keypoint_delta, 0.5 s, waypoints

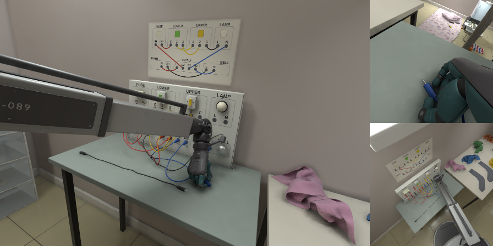R 120 415 558, 35 94 -3, -44 14 -89, 9, tips 18 27 104, 18 66 103, 6 37 87, -8 31 78, -18 32 70. Base. Camera 1191, 2 29 96, 100 -8 0

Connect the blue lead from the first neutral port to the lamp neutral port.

R501505501495501492503498508t500507500i501494501m500500500r500500500l500500501 B500500500
